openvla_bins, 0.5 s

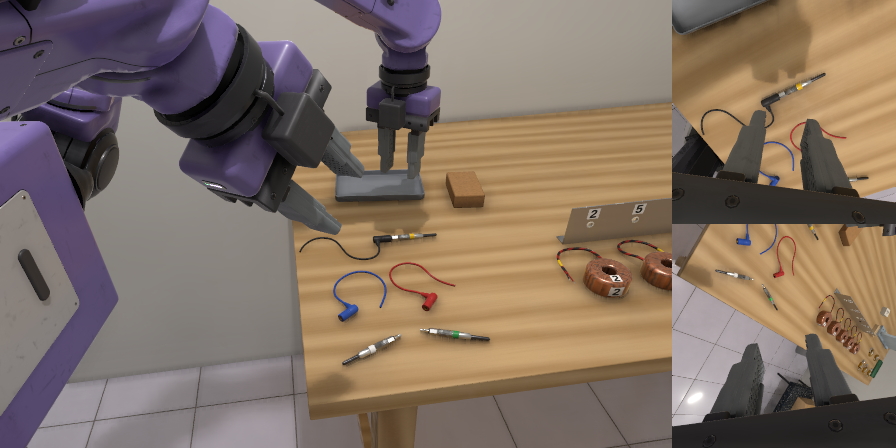R -4 -25 385, 48 39 79, 37 -90 22, 40. L 99 -90 741, 4 82 57, 86 27 -44, 34. Camera 494, -4 -82 -57

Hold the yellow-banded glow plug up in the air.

127 128 132 155 142 129 109 139 147 139 132 190 171 93
